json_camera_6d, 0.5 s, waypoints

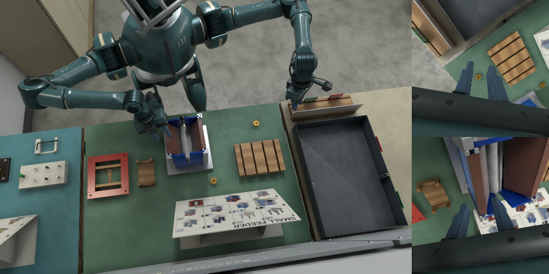R -163 -4 1055, 31 52 79, 94 -31 -17, 38. L 341 -122 1046, 16 52 84, -64 71 -31, 24. Base. Camera 1209, 0 -36 -93
{"right": {"position": [-0.163, -0.004, 1.055], "rotation": [-0.157, -0.797, 0.583, 0.936, -0.308, -0.169], "gripper": 0.038}, "left": {"position": [0.341, -0.122, 1.046], "rotation": [0.755, 0.485, -0.440, -0.635, 0.706, -0.312], "gripper": 0.024}, "base": [0.000, 0.000, 0.000]}

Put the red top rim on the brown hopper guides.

{"right": {"position": [-0.211, 0.010, 1.037], "rotation": [-0.763, -0.471, 0.443, 0.601, -0.770, 0.216], "gripper": 0.056}, "left": {"position": [0.341, -0.122, 1.046], "rotation": [0.755, 0.485, -0.440, -0.635, 0.707, -0.311], "gripper": 0.024}, "base": [0.000, 0.000, 0.000]}
